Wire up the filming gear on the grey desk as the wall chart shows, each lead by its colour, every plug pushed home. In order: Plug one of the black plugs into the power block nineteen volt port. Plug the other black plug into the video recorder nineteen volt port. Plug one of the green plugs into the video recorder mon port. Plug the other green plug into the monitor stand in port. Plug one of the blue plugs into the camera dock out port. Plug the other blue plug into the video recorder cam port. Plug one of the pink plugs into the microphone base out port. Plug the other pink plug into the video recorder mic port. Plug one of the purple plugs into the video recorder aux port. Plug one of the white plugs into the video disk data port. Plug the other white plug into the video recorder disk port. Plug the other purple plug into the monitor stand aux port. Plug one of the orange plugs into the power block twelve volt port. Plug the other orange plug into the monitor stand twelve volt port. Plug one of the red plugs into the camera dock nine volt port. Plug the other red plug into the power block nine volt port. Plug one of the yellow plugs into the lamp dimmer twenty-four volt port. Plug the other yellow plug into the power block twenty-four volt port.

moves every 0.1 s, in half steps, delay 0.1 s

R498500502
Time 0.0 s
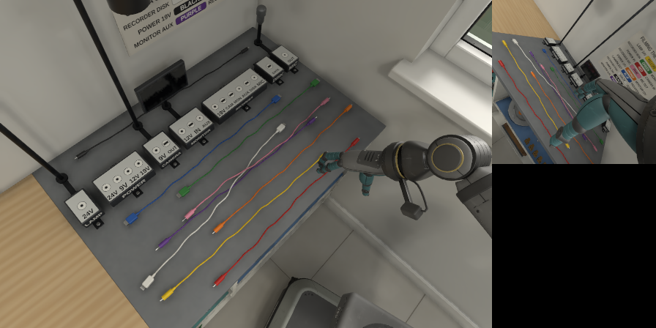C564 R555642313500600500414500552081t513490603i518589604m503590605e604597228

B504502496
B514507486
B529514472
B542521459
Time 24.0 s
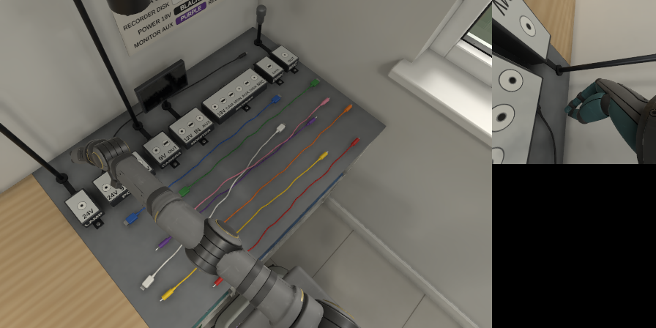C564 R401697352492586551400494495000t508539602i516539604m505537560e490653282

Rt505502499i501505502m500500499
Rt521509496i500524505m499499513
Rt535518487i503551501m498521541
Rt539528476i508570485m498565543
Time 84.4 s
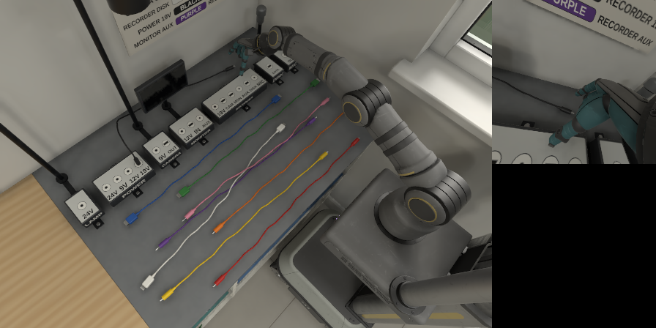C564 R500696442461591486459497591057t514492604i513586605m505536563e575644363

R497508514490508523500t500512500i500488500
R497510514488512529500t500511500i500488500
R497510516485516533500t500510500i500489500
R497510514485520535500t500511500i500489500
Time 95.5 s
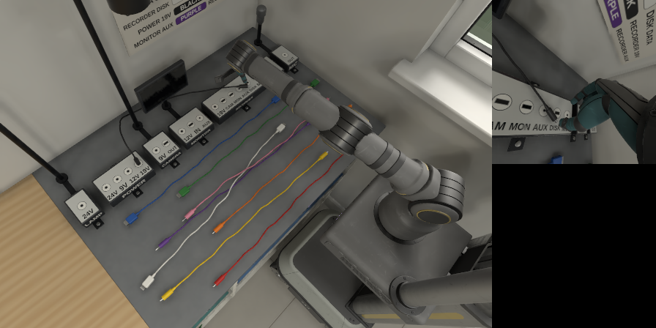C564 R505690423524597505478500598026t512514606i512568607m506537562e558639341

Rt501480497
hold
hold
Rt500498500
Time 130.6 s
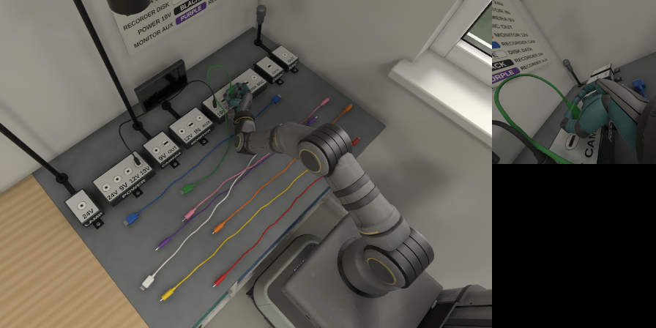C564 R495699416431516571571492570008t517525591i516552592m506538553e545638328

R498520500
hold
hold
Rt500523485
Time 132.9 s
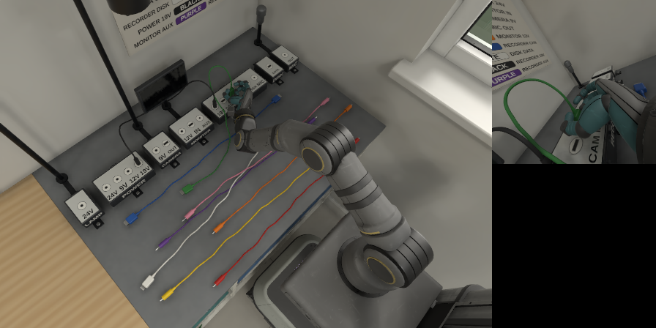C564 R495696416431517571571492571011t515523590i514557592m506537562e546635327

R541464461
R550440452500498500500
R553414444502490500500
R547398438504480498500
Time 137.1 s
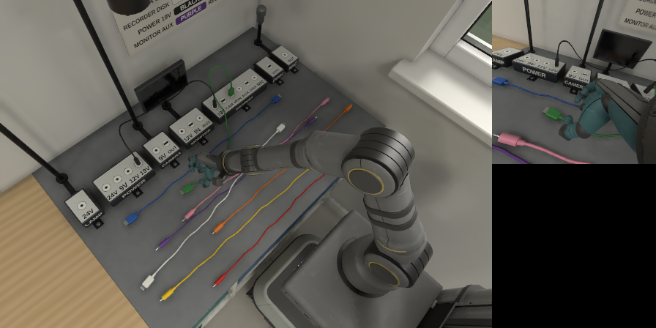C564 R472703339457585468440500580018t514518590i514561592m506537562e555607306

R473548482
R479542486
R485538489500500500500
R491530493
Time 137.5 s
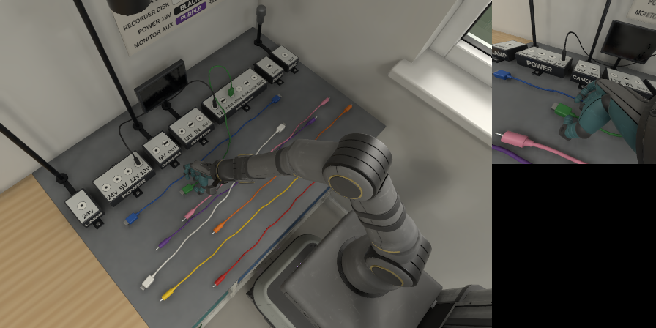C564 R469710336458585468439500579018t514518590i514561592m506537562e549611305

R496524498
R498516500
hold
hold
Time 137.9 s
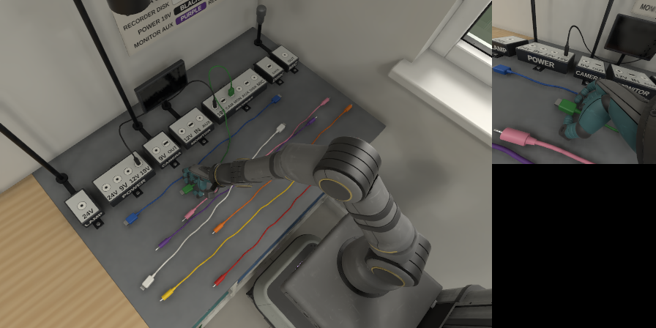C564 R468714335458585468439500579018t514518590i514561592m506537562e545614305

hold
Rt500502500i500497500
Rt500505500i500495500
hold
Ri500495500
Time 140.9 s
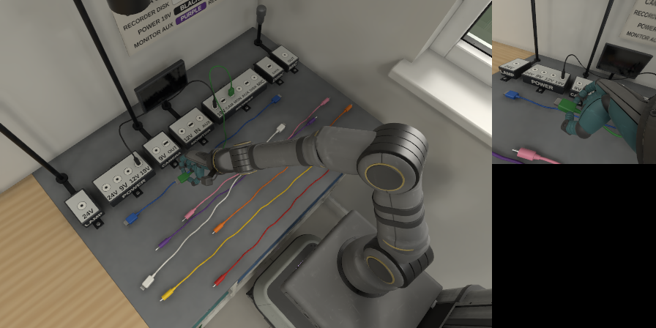C564 R468693335458585468439500579008t515524590i515553592m506537554e561605307

R504452524521482508500t502522487i505478485m500501500e524490498
R504452530529476510500t502523486i505477484m500501499
R503456536535472511500m500501498
R505464539539470511500
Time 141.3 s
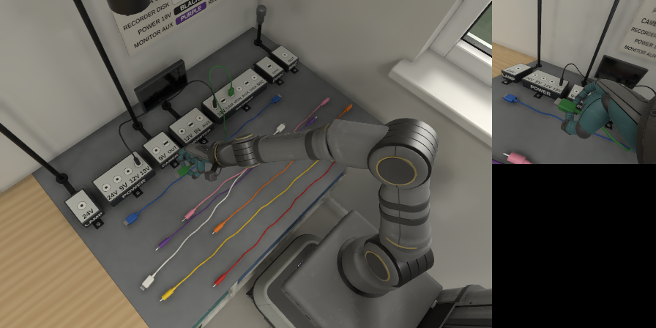C564 R468687338458586472433491574008t515524591i515552592m506538554e565604308

R505472541543470511500
R505480539543470509500
R503484536545470510500
R503488534546472508500
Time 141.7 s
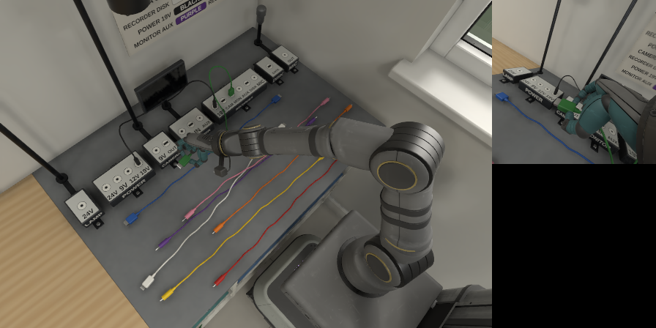C564 R469682344457589484424473559008t515525591i515552593m506538553e565603306

R503490532546472508500
R504492530546472506500
R504494528546472506500
R504496528546472504500
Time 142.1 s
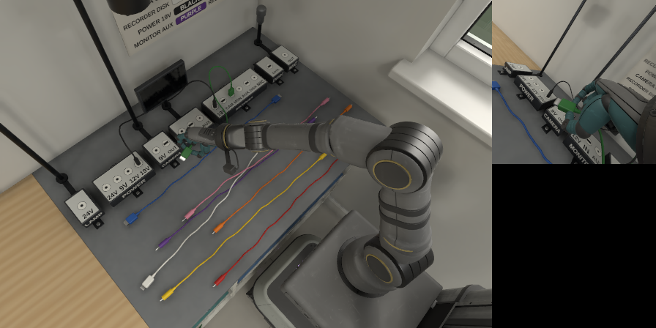C564 R469680350455589499418459538008t515525591i515552593m506538553e564604306

R504496526546472504500
R504498526546472502500
R504498526546472502500
R504500526546472500500
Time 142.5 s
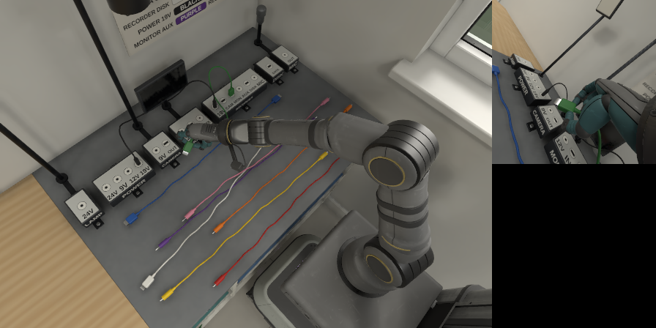C564 R469680354452587513414451515008t515525591i515552593m506538553e563605308

R504498526546472500500
R504498526546472498500
R504500526546472496500
R504500526546472496500
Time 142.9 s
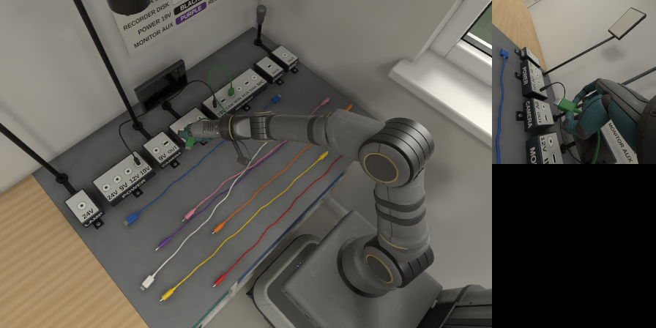C564 R470680358450582527414451490008t515525591i515552593m506538553e563606310

R504500528546472496500
R504502528545472493500
R504502530545472493500
R503502532545472491500
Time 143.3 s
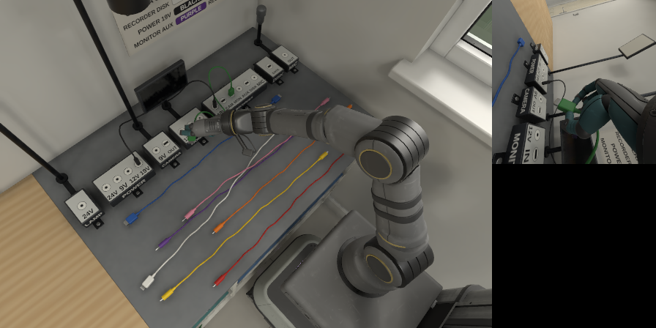C564 R470679363447576538415458466008t515525591i515552593m506538553e562607312

R503502534545470491500
R503504538545470490500
R503506540543470489500
R502510546543470487500
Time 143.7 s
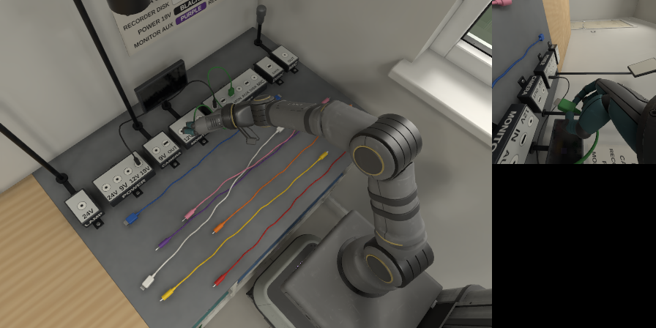C564 R471680368444568547421473446008t515525591i515552593m506538553e561609314

R500514552541470487500
R497524558541470487500
R493534564537470487500
R487548559527478490500
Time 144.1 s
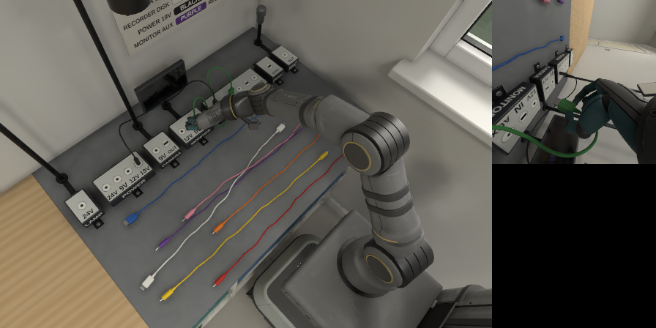C564 R471681375441561552429492430008t515525591i515552593m506538553e558613318

R482558553517486493500
R481556539
R484546527
R489530515
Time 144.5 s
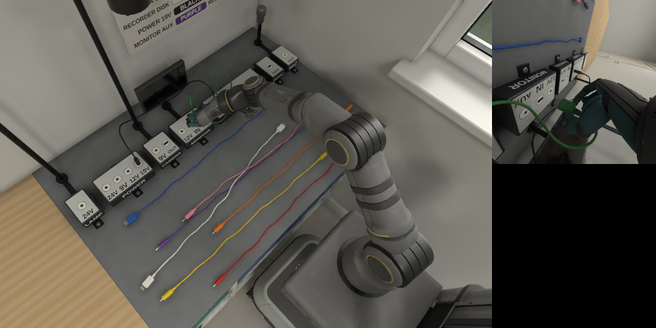C564 R468689384438558553437504423008t515525591i515552593m506538553e553623324

hold
hold
hold
hold
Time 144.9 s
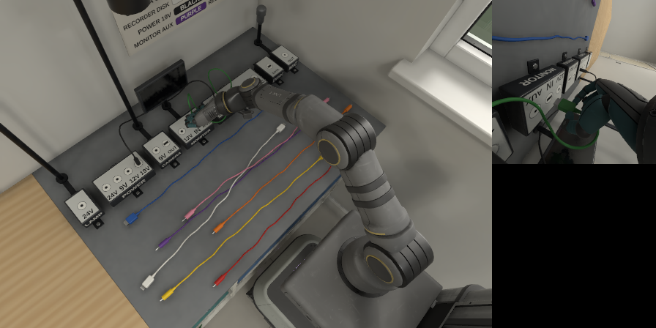C564 R467693386438558553437504422008t515525591i515552593m506538553e552626326

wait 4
R494512502500502498500
R488522501500504496500
R484526503
R486522501
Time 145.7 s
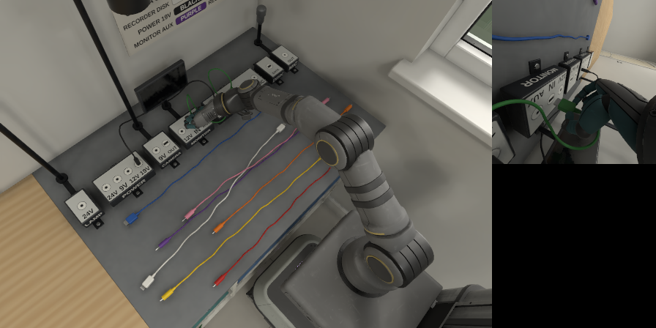C564 R466695386439558554436505423008t515525591i515552593m506538553e551627326

R488514501
R490510501500502500500
R492506501
R492504499
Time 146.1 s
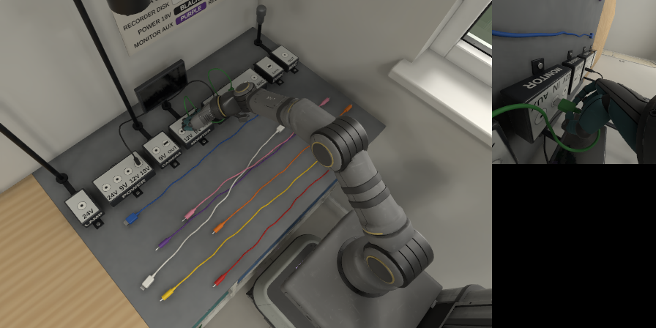C564 R464697386440559555436505424008t515525591i515552593m506538553e550629327

R494504498
R496504496
R502506498501500508500
R508506503501500516500
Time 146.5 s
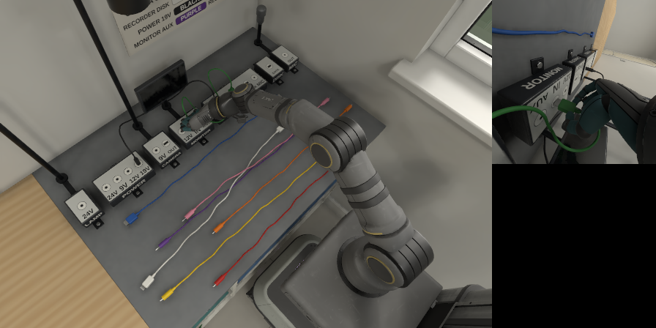C564 R463698386440559555435505424008t514525591i515552593m506538553e549630327

R512510505501500518500i505476482
R513514507501500516500
R509514507501500512500
hold
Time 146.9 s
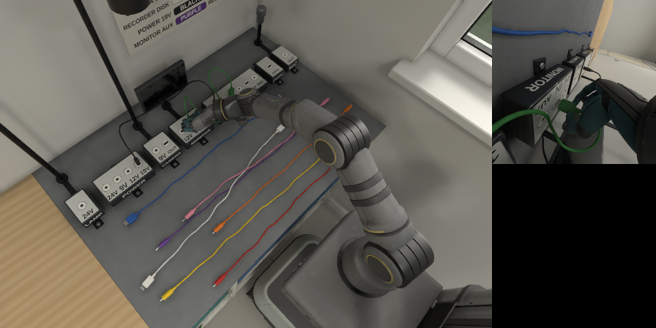C564 R464698386435553555435500424008t513525591i515553593m506538553e551630328

hold
hold
hold
hold
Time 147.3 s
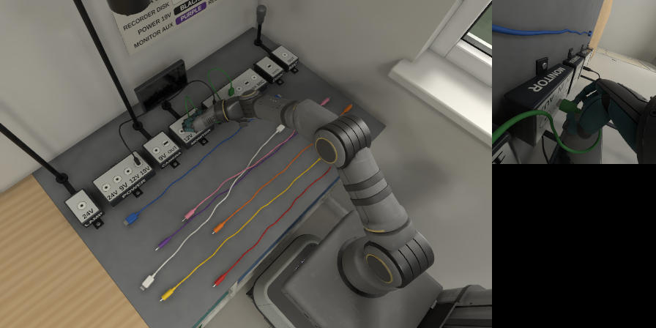C564 R464699386434551555435499424007t513525591i515553593m506538553e552631329

R506510504500500498500
R506512504
R506518504
R506522504
R506526506
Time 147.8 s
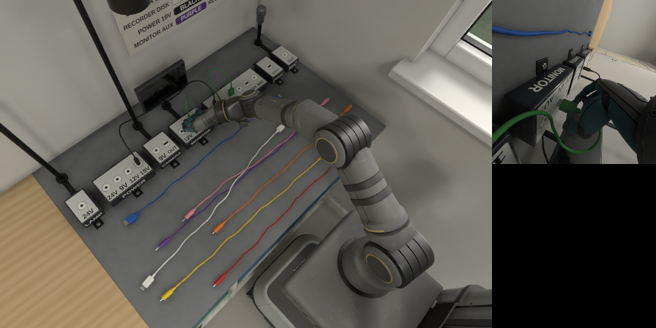C564 R464699386434551555435499424007t513525591i514553593m506538553e552631329

R506528506
Rt506522487i506476481
hold
R504514506498500498500
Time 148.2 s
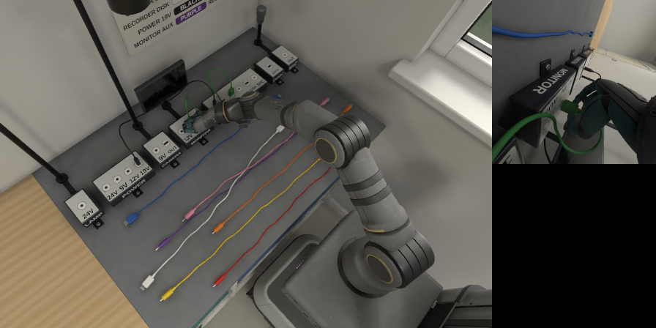C564 R465701386434551555435499424007t512526590i514553593m506538553e552632330

hold
hold
hold
hold
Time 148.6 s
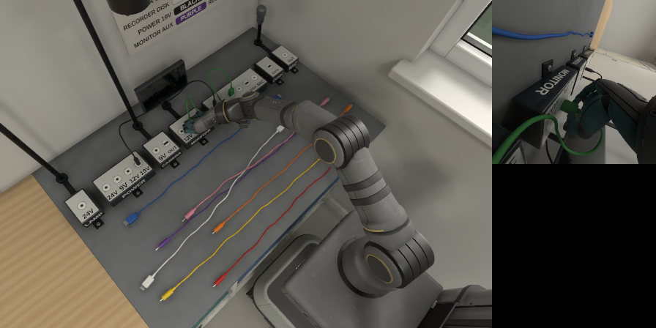C564 R465701386434552555435499424008t512526590i514553593m506538553e552632330

R500506502t504518491i504480487
R498500498t501506498i501492497
R498494498t500499500i500501500
R498490498t500499500
R498482500t500498500i500503500
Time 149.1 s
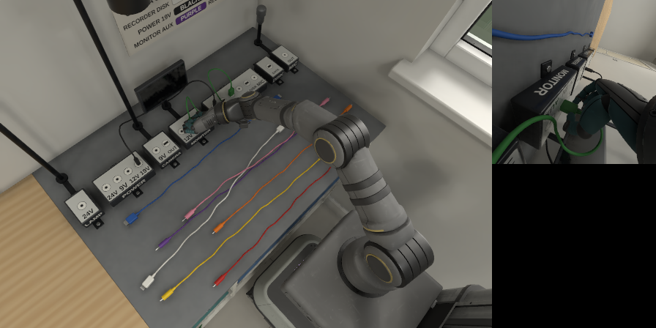C564 R464700386435552555435499424009t512524591i514554594m506538553e552632329

R498476500t500497500i500503500
R500478500t499497500
R500486500
Rt501500500i500501499m500499503
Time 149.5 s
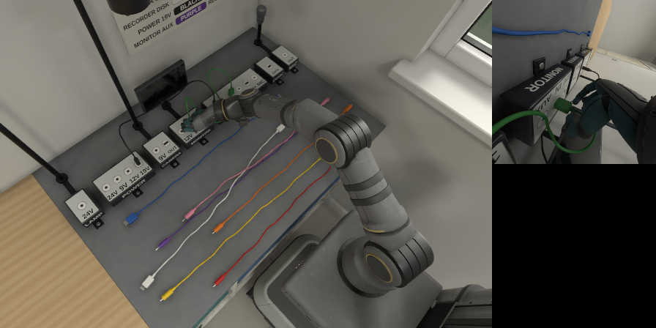C564 R464698385435552555435499424014t512521591i514557594m506538553e552630329

Rt502502500m500500505
Ri500500499m500500505
Ri500499499m500500505
Rm500499504
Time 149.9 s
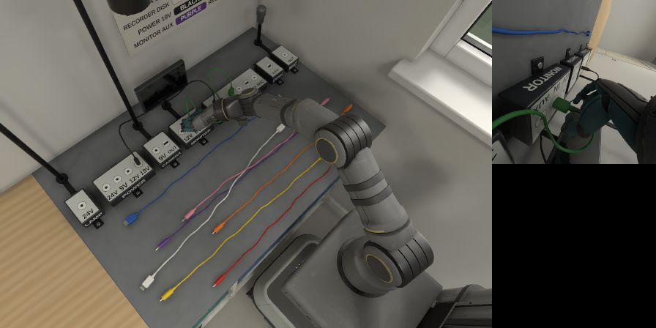C564 R464697385435552555435499424012t513522591i514557592m506538558e552630328

Rt501500500m500499504
hold
hold
R511488491t500495500i500504500
R524472482i499504500
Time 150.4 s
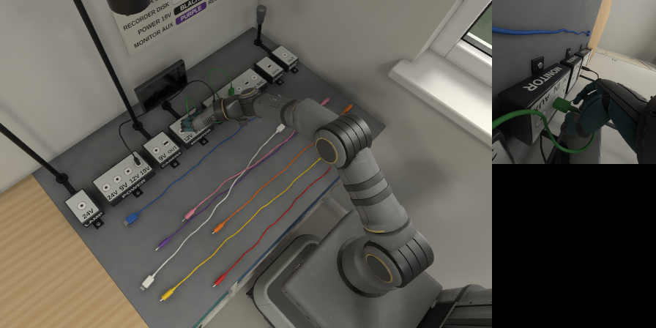C564 R464697385435552555435499424011t514523591i514556592m506537562e552630328

R536450471
R547428462500502500500
R551406458494508498500
R557390460486516495500
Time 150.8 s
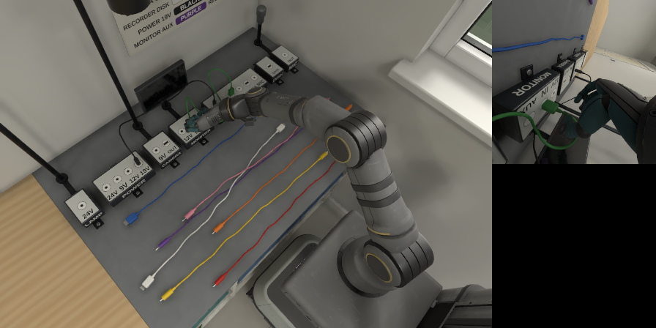C564 R469690381435552555435499424018t514518591i514560592m506537562e555623325

R570398479476524494500
R582420502471532492500
R586452527467538491500
R579478540467540491500
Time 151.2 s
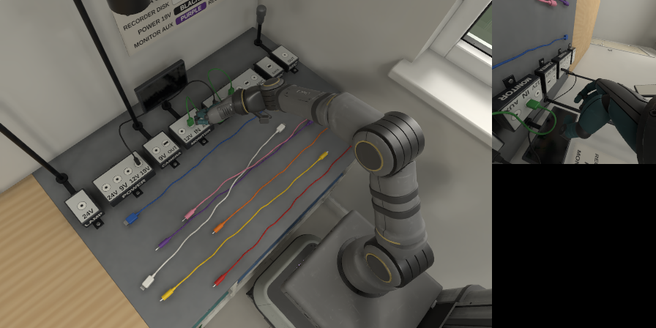C564 R480676378444560557426493433018t514518591i514560592m506537562e562609315

R571496546467542491500
R561504545469542492500
R553508542471544492500
R549510542471544492500
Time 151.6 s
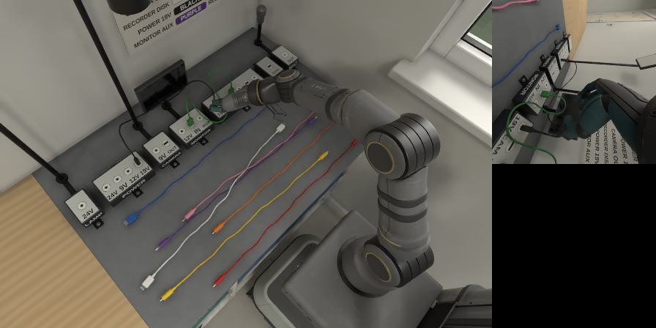C564 R491675384459572556413487453018t514518591i514560592m506537562e566606312

R545510540473544492500
R543510540473546492500
R541510537475546492500
R541510537475546492500
